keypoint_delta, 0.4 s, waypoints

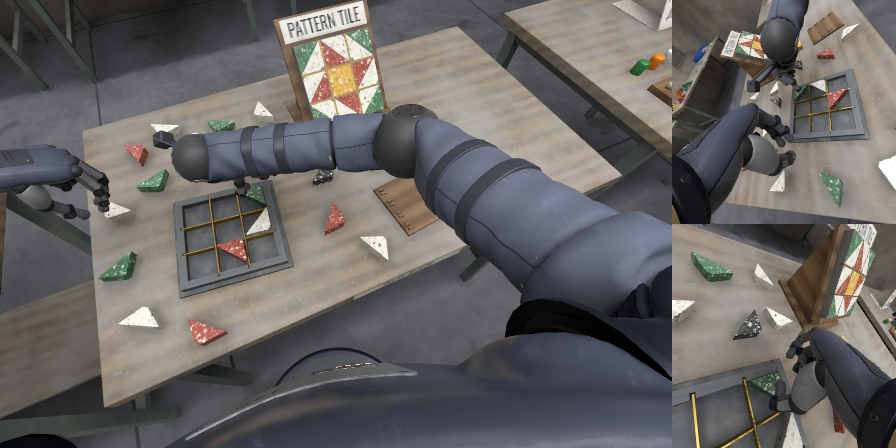R -178 561 416, -1 100 1, 44 0 90, 23, tips 17 20 106, 17 74 108, 6 43 72, -10 41 63, -22 40 57. L -390 421 260, 0 100 0, -72 0 -70, 12, tips 16 -34 124, 24 -60 126, 7 -60 125, -10 -40 66, -21 -39 60. Base. Camera 611, 0 88 48, 100 0 0

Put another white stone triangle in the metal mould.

R514484582503500491497500504t500499500i500500500m500500501r500500502l500500501 L500500500t500500500m500499501r500500500l500500500 B500500500
